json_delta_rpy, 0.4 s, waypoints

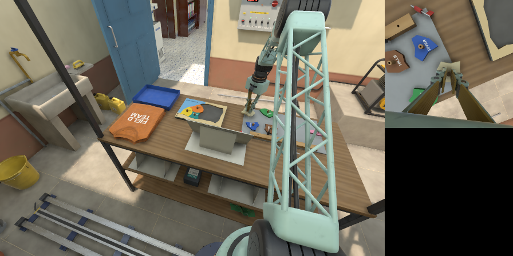R 841 -496 62, 0 0 -100, 93 36 0, 14. Base. Camera 57 186 826, 67 -21 -71, -30 -95 0

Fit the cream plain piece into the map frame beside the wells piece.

{"arm": {"position": {"x": 16.2, "y": 75.0, "z": 40.5}, "rotation": {"roll": -0.3, "pitch": 0.2, "yaw": 23.9}, "grip": 0.00}, "base": {"forward": 0.0, "left": -0.1, "turn_left": 0.0}}
